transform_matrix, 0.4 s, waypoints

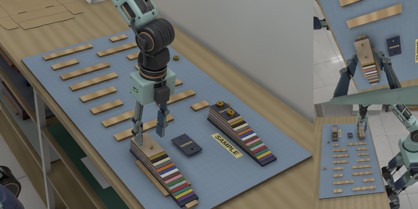R 398 -343 100, 1 0 -100, 100 1 1, 55. Base. Camera -142 -1113 894, 47 65 -60, 83 -55 5
matrix: -0.010 1.000 0.005 0.398 1.000 0.010 0.002 -0.343 0.002 0.005 -1.000 0.100; gripper: 0.055
base: 0.000 0.000 0.000

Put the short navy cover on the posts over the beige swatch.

matrix: -0.031 1.000 0.002 0.493 1.000 0.031 0.004 -0.356 0.004 0.003 -1.000 0.084
